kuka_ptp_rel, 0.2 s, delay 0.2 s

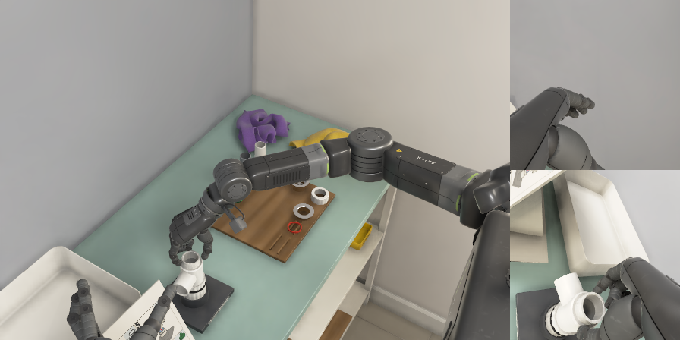R joints 80 23 -84 67 81 -51 -2, 611 -55 158, 0 -1 -100, 71 71 -1, 28, tips 15 17 124, 15 76 126, 6 43 74, -10 40 63, -21 39 59. L joints 30 38 16 120 69 -54 88, 484 280 520, 42 -89 17, -90 -43 -1, 96, tips 15 12 123, 21 -106 124, 4 -106 125, -13 -107 122, -28 -104 102. Torso joints 363. Base. Camera 139 614 1142, 32 -68 -66, -90 -44 2

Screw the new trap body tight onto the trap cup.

R: PTP_REL {A1 0.05, A2 -4.43, A3 3.27, A4 -10.12, A5 5.43, A6 -7.89, A7 -18.17}
R: GRIP(28.6)
R: SET_ring({ring_x 0.0, ring_y 0.0, ring_z 1.1})
L: PTP_REL {A1 -0.01, A2 0.00, A3 0.02, A4 0.08, A5 -0.03, A6 -0.02, A7 0.06}
